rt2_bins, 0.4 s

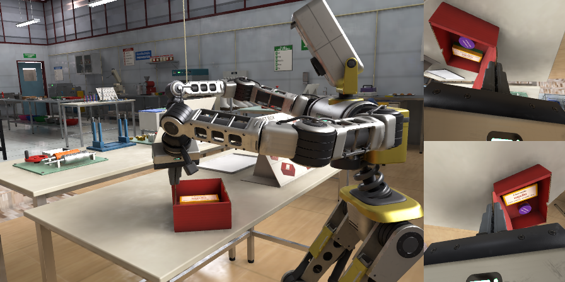R 580 -186 193, 3 25 -97, -98 18 1, 2. L 581 162 174, 9 -57 -82, 98 17 -1, 2. Base. Camera 551 1050 432, -8 -98 -18, -100 9 -3

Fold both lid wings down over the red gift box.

0 105 138 127 131 122 28 254 104 118 127 127 121 228 255 128 128 128
